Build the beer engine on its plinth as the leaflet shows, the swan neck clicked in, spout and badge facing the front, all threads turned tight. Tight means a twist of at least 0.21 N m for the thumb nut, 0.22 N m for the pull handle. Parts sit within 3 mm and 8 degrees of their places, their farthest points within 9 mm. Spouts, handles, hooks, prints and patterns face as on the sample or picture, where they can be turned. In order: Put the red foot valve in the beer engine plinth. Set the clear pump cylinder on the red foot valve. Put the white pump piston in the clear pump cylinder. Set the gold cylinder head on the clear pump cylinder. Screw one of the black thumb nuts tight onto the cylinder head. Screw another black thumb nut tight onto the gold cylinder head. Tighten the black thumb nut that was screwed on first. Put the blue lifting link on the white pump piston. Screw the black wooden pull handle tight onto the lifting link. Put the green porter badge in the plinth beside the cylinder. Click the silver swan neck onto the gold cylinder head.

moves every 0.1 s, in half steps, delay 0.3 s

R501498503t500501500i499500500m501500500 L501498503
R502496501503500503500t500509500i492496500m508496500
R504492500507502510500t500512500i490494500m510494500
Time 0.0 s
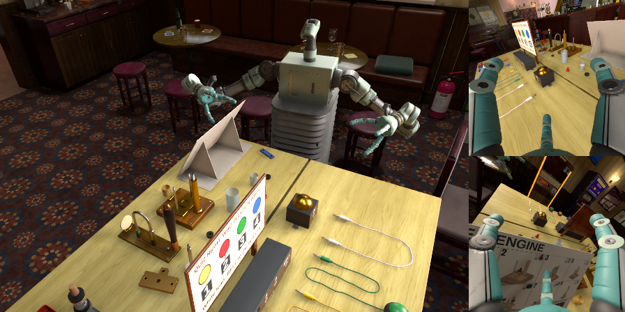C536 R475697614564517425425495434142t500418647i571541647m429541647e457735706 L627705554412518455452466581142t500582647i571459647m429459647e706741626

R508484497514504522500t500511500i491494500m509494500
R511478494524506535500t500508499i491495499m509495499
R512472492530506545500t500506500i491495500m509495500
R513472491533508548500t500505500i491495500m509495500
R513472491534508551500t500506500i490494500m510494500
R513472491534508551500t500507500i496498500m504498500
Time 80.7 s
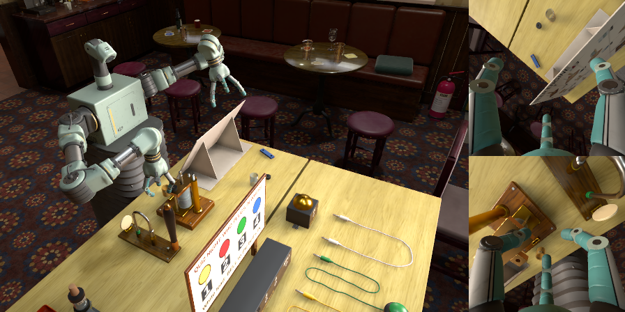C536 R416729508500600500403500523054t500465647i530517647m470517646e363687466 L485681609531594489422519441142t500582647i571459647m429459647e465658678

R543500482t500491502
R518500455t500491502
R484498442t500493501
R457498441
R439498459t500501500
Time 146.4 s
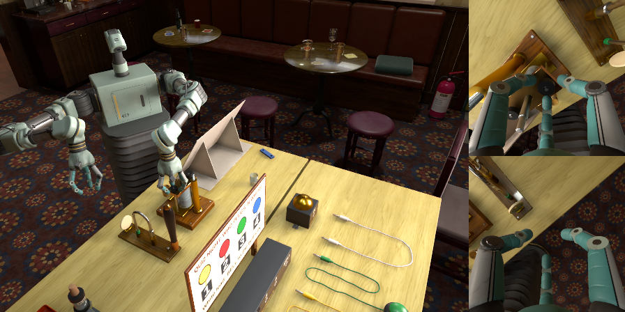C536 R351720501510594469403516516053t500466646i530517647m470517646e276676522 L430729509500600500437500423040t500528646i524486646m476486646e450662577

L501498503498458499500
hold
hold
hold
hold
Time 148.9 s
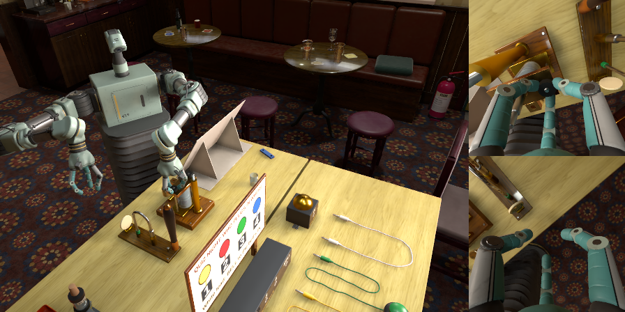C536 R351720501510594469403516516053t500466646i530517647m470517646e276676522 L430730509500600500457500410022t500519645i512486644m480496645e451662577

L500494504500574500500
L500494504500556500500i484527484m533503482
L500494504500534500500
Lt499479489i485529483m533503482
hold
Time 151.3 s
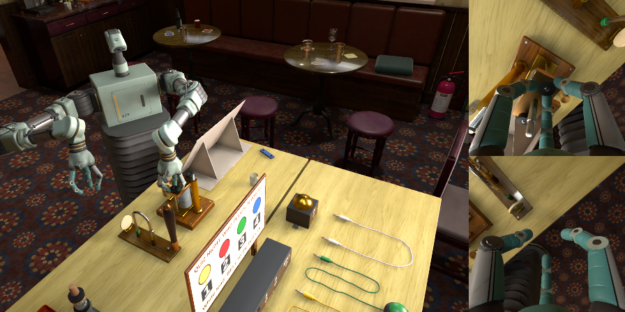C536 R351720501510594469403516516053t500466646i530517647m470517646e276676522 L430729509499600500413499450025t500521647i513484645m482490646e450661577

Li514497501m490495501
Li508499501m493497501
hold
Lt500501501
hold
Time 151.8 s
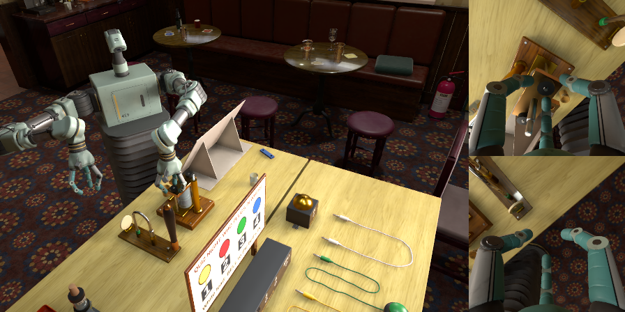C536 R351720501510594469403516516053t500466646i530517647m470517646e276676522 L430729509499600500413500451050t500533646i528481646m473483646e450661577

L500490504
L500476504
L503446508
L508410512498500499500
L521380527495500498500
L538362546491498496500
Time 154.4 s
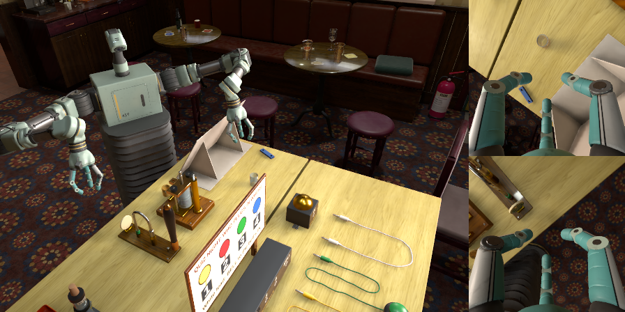C536 R352719501510594469403516516053t500466646i530517647m470517646e276676522 L501723586519596480417505444055t500535647i531482646m470482646e500660665

L588604597515498516500e499560537
L585600594515498516500e499546522
L580598589513496515500
L573594581514498513500
L559582569510498511500e505528489
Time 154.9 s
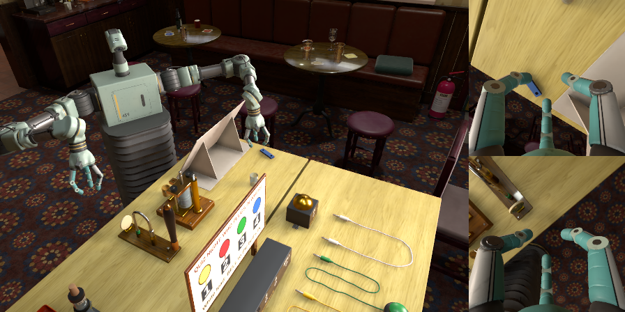C536 R352720501510594469403516516053t500466646i530517647m470517646e276676522 L518741603509599490418502443055t500535647i531482646m470482646e500673678

L543566550507498508500e506524487
L526544529
hold
L502508505
hold
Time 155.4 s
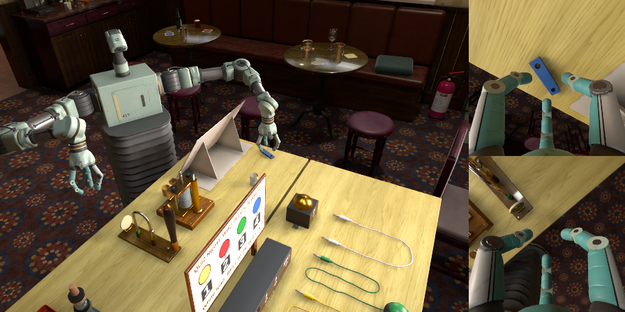C536 R352719501510594469403516516053t500466646i530517647m470517646e276676522 L532761619500600499419499442055t500535647i531482646m470482646e500679679

hold
hold
hold
hold
L496498498
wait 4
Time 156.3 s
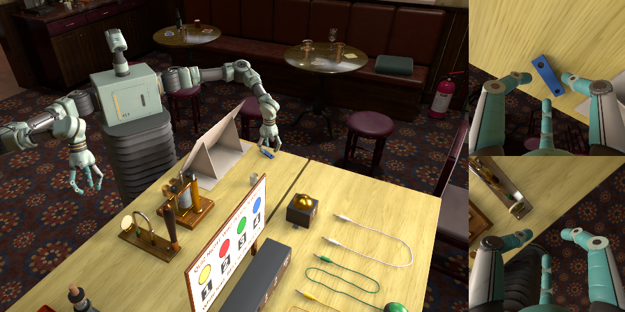C536 R352719502510594469403516516053t500466646i530517647m470517646e276676522 L533763620499600499419499442055t500535647i531482646m470482646e500680678

L497508501
L497520503503500499500
L497530503
L497532501
L497522501
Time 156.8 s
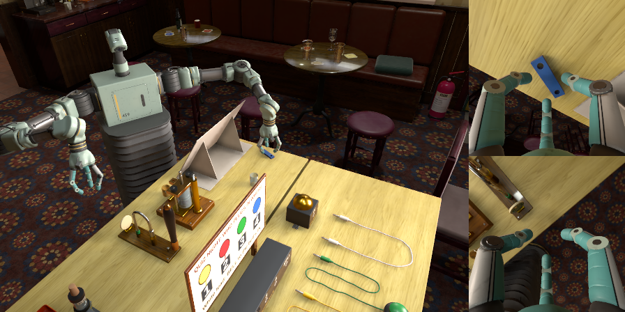C536 R352719502510594469403516516053t500466646i530517647m470517646e276676522 L533764620499600499419499442055t500535647i531482646m470482646e500680678

hold
hold
Lt500501500
hold
Li501501501
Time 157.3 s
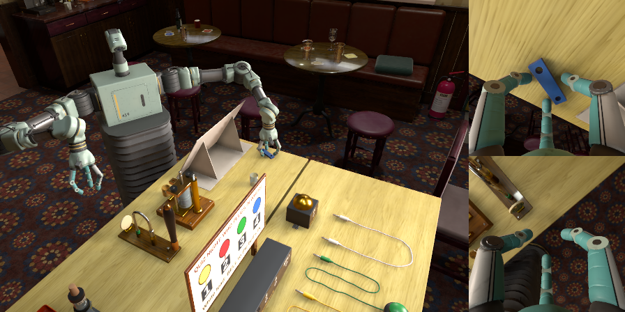C536 R352719502510594469403516516053t500466646i530517647m470517646e276676522 L533768620500600500419500442054t500535647i530482646m470482646e501682676

Lt500496500i498502501m503502500
Lt500488500i491506500m510506500
L498500504t500488500i490506500
Lt500488500i490507500m510506500
Lt500489500i490506500m510506500
Lt500498499i499501499m501501499
Lt500495497i497503497m503503497
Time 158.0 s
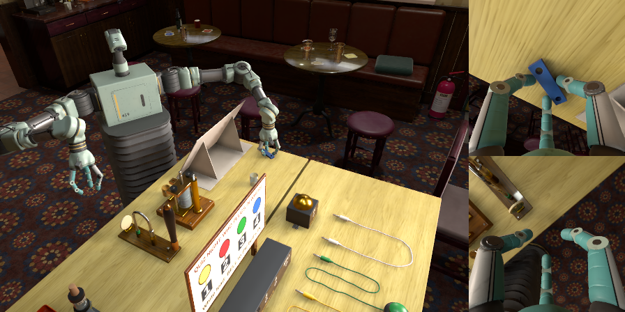C536 R352720501510594469403516516053t500466646i530517647m470517646e276676522 L533768619500600500419500442036t500525647i523486647m477487647e501682676

Lt500493496i496505496m505506496
Lm504506497
Lt500492497i496505498m504506498
Li497505499
hold
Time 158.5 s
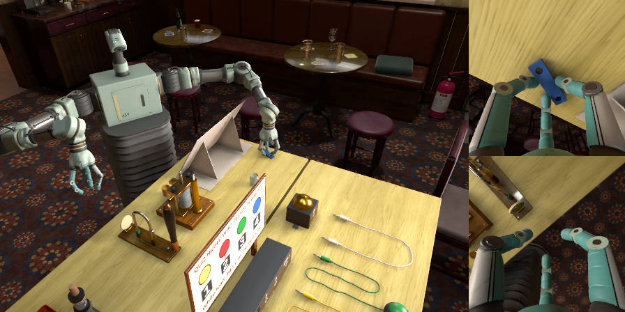C536 R352720501510594469403516516053t500466646i530517647m470517646e276676522 L533768619500600500419500442029t500524647i518488645m482488645e501682676

hold
L498488504i498506499m502506499
L497470503
L485440493500502500500
L472410480
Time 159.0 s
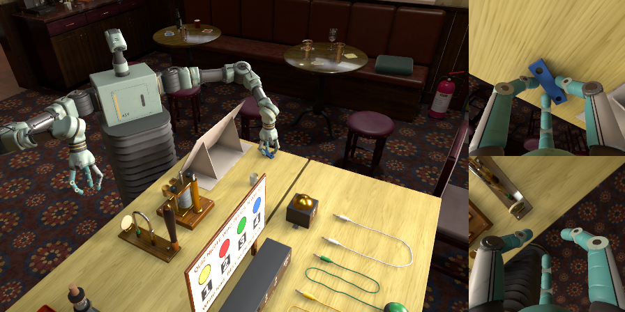C536 R352719501510594469403516516053t500466646i530517647m470517646e276676522 L533768620500600500419500442028t500524647i518488645m483488645e501682676

L453382468
L442366458t500491497i499506498m501507498
L434356452500502500500
L431356449
L427356447
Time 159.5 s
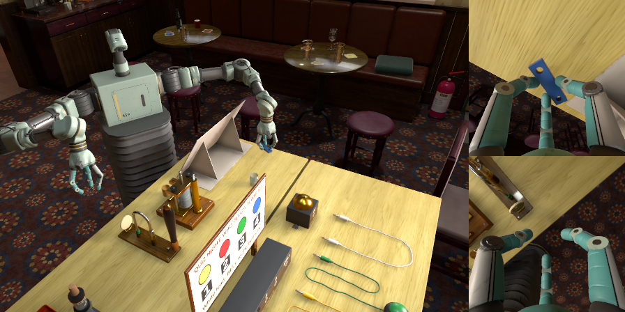C536 R352719502510594469403516516053t500466646i530517647m470517646e276676522 L529755617500600500418500443028t500524647i518488646m482489646e500679679

L426356446500502500500i500506499e501436459
L420358444500504500500e500432452
L415364440
L410370437
L403378432502502501500
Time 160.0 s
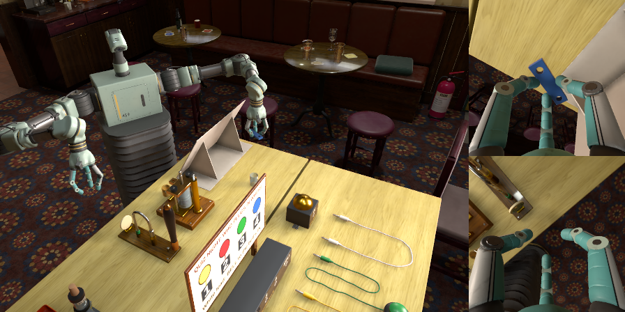C536 R352719501510594469403516516053t500466646i530517647m470517646e276676522 L517730607500600500418500443028t500525647i518489645m482489646e500671676

L398388425502504501500
L391400420
L383418414500504500500
L378434411500504500500
L379450414500504500500
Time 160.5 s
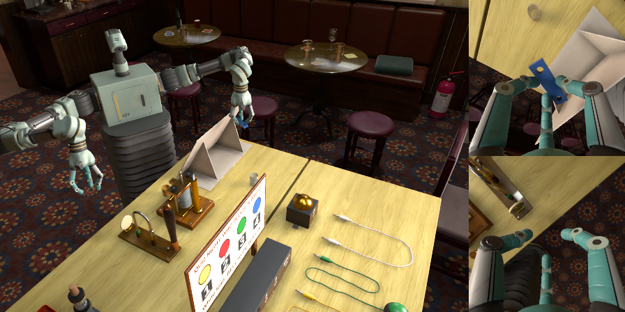C536 R352719501510594469403516516053t500466646i530517647m470517646e276676522 L497703593500600500416500445028t500525647i518489645m482489646e499657664

L387462420
L410474437499504502500
L437482456
L465488475
hold
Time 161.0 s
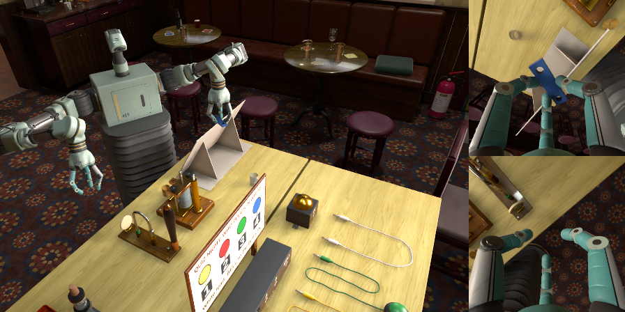C536 R352720501510594469403516516053t500466646i530517647m470517646e276676522 L477692577501600501415501447028t500525647i518489645m482489646e494646644

hold
hold
hold
hold
hold
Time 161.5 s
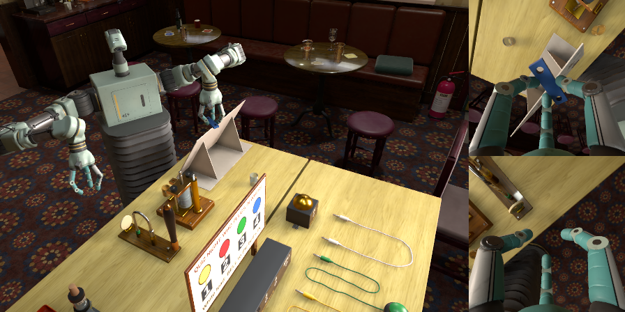C536 R352719501510594469403516516053t500466646i530517647m470517646e276676522 L468690571500600501414500448028t500525647i518489645m482489646e492644637

hold
L500498504
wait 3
L499498502
hold
hold
B501498502
B503492507
B507482514
B511472522
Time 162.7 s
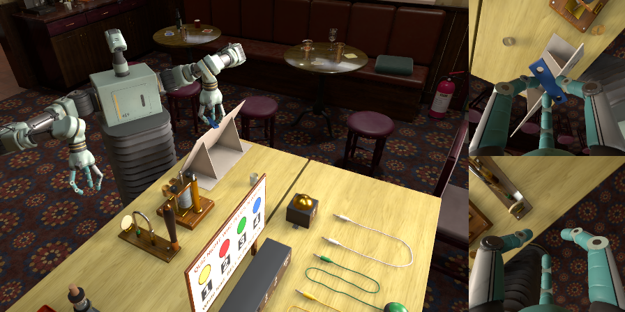C536 R352720501510594469403516516053t500466646i530517647m470517646e276676522 L469690571500600500414500448028t500525647i518489645m482489646e492644637

B514463529
L492496494501500498500 B517455536
B521448541
B523443546
B525439550
